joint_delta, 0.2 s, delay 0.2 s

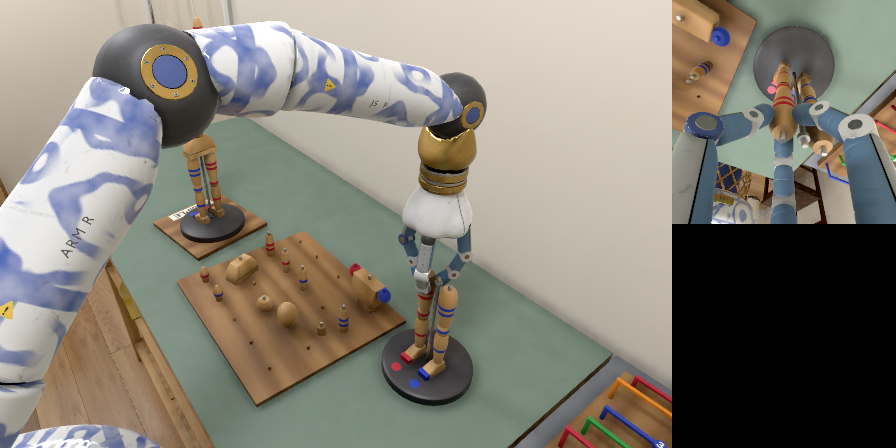R joints -29 49 -40 70 30 73 80, 616 65 174, -4 -2 -100, -1 -100 2, 18, tips 0 -18 145, 14 8 146, -15 8 146. Torso joints 591. Base. Camera 204 -283 624, 48 67 -56, 81 -59 -1

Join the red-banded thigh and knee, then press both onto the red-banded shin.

R503513506504505485498485t500520489i475486483m526486482 B500500500
